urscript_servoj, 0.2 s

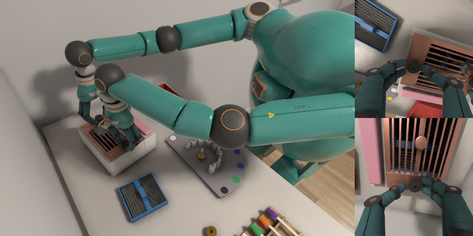R joints 93 34 -42 45 62 -100 -10, 661 -193 99, -1 0 -100, 82 57 0, 32, tips 0 -25 145, 12 24 147, -12 24 146. L joints 102 11 -52 44 -114 98 -1, 594 -49 100, 0 0 -100, 64 -77 0, 32, tips 0 25 145, 12 -24 146, -12 -24 147. Torso joints 427. Base. Camera 589 418 629, -24 -68 -69, -95 32 2
servoj([1.6263, 0.5869, -0.7295, 0.7907, 1.0866, -1.7458, -0.1773]) # right
rq_move(190) # right
set_thumb([0.000, -0.025, 0.145]) # right
set_index([0.012, 0.024, 0.147]) # right
set_middle([-0.012, 0.024, 0.146]) # right
servoj([1.7797, 0.2003, -0.8997, 0.7667, -1.9884, 1.7087, -0.0226]) # left
rq_move(190) # left
set_thumb([0.000, 0.025, 0.145]) # left
set_index([0.012, -0.024, 0.146]) # left
set_middle([-0.012, -0.024, 0.147]) # left
set_torso([0.427])
set_base([0.000, 0.000, 0.0000])

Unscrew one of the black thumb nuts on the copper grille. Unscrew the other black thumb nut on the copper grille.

servoj([1.6201, 0.5752, -0.6937, 0.7916, 1.0466, -1.7629, 0.3062]) # right
servoj([1.7895, 0.2180, -0.9473, 0.7868, -1.9456, 1.6887, -0.4929]) # left
rq_move(189) # left
set_thumb([0.000, 0.025, 0.146]) # left
